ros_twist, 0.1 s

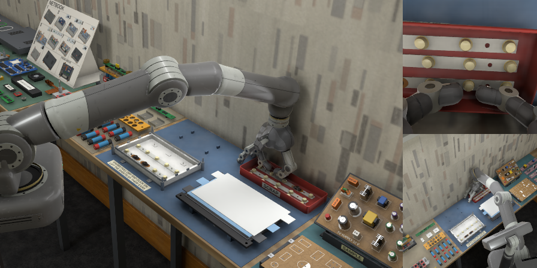R 793 113 17, 0 1 -100, -48 88 1, 15, tips 0 -21 158, 30 109 169, 0 17 160, -30 108 169. Base. Camera 222 -1080 899, 23 83 -50, 97 -25 3

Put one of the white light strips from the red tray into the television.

twist: {linear: {x: 0.000, y: 0.000, z: 0.000}, angular: {x: 0.00, y: 0.00, z: 0.00}}
gripper: {position: 0.017}
thumb: {thumb_x: 0.000, thumb_y: 0.000, thumb_z: 0.000}
index: {index_x: 0.000, index_y: 0.017, index_z: -0.021}
middle: {middle_x: 0.000, middle_y: 0.000, middle_z: 0.000}
ring: {ring_x: 0.000, ring_y: 0.033, ring_z: -0.019}
cmd_vel: {linear: {x: 0.000, y: 0.000}, angular: {z: 0.00}}
